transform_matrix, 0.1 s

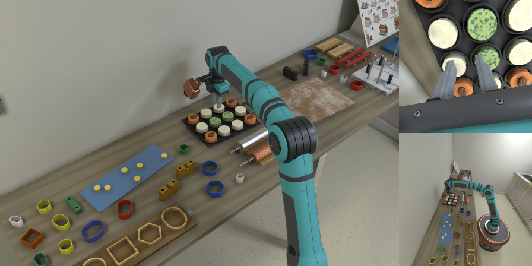R 684 -526 85, 0 0 -100, -88 47 0, 30. Camera 79 742 1181, 35 -65 -67, -88 -48 0
matrix: -0.473 -0.881 -0.002 0.684 -0.881 0.473 -0.002 -0.526 0.003 0.001 -1.000 0.085; gripper: 0.030

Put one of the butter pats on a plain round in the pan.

matrix: -0.472 -0.882 0.000 0.699 -0.882 0.472 0.002 -0.450 -0.002 0.001 -1.000 0.086
